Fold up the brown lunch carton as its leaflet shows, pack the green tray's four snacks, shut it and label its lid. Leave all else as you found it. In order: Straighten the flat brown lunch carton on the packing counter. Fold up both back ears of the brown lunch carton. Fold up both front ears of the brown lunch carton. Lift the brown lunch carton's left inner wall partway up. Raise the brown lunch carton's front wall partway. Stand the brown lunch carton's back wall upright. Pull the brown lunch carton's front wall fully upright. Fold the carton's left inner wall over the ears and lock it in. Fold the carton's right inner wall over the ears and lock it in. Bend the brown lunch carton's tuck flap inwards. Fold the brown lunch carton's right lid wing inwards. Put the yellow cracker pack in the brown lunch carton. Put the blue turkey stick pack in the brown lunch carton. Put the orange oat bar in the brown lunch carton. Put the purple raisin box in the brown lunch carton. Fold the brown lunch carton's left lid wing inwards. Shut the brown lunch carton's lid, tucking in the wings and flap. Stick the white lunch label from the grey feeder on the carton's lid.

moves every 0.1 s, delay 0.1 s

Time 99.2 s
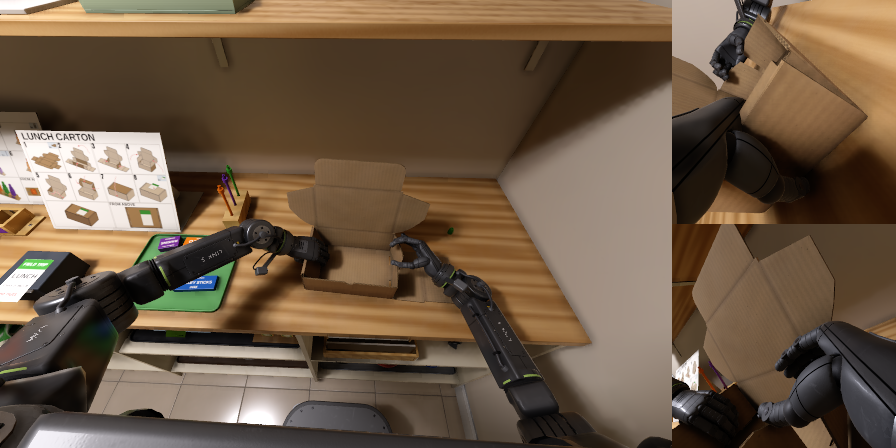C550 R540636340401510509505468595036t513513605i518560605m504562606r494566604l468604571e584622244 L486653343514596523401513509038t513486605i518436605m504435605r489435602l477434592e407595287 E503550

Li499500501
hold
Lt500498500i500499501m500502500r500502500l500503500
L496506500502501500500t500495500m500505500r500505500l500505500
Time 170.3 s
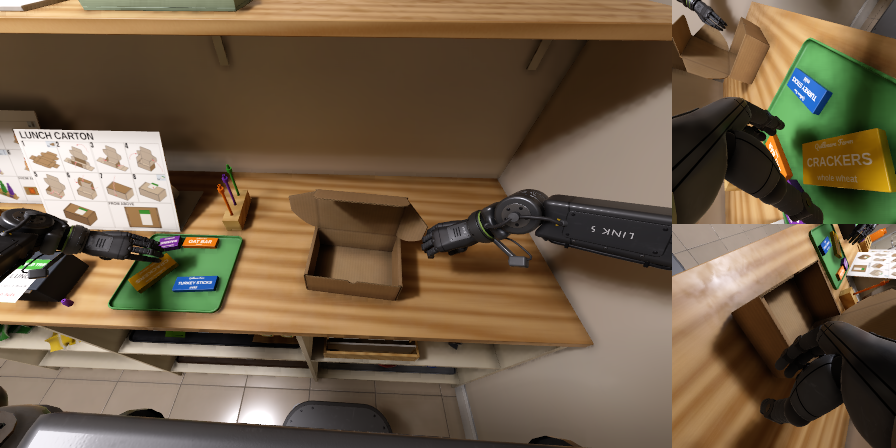C550 R565625331515595526401515502032t512517604i518562606m504562606r490562602l477564592e623548269 L375640335506594534401502510081t513510603i518413605m504411606r489409602l477413586e380571265 E503550

L503531494500516502500e518515528
L502526495500511502500e516509524
L501519497500506502500e513505519
L500514498e510506513
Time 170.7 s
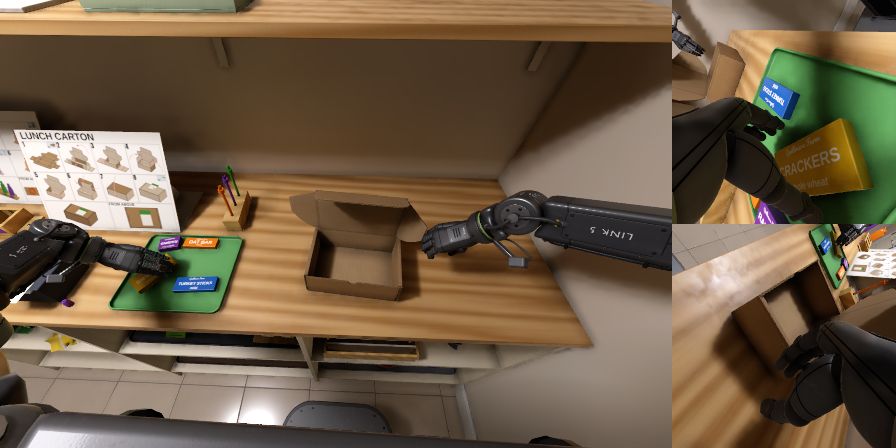C550 R565626331515595526401515502032t512517604i518562606m504562606r490562602l477564592e623548269 L376651334509594533403501525081t513510603i518413605m504411606r489409602l477413586e386576272 E503550

L501512499e509506511
L501507499e506505508
Le504502505
hold
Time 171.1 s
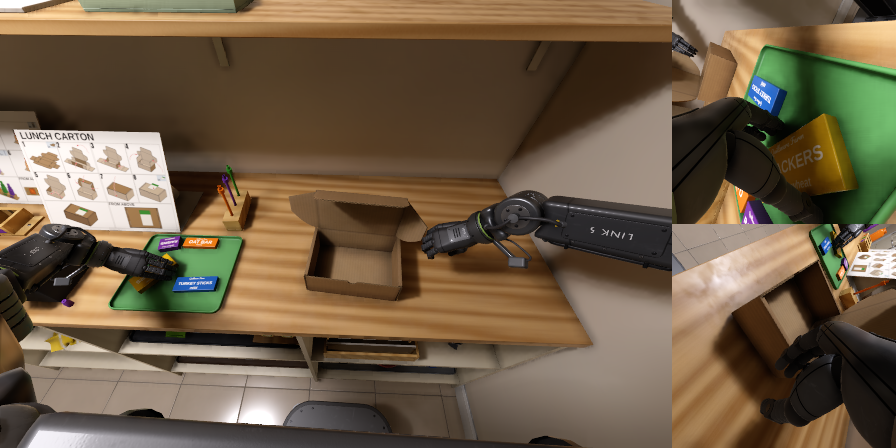C550 R565625331515595526401515502032t512517604i518562606m504562606r490562602l477564592e623548269 L376654334509594533403500525081t513510603i518413605m504411606r489409602l477413586e388578275 E503550

hold
hold
Lt500494501i500502500m500503499r500503500l500502501
Lt500492501i500505500m500505499r500505500l500503502
Lt500492501i500504500
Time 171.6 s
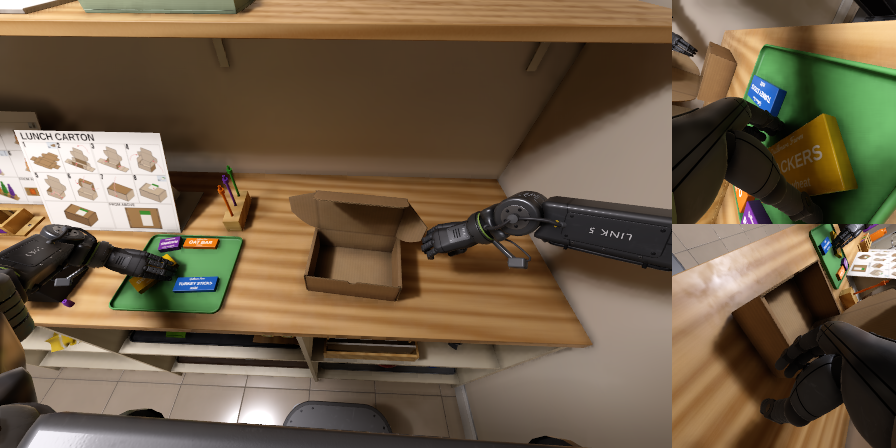C550 R565626331515595526401515502032t512517604i518562606m504562606r490562602l477564592e623548269 L376654334509594533403500525078t513505604i517417606m504413605r490412602l477414587e388578275 E503550

Lt500494500i500500499m500506500r500504500
Lt500495500i500498499m500506501r500504500l500503502
Lt499495500i500497499m499506501r500504500l500504502
Lt499495500i500492498m499505500r500504500
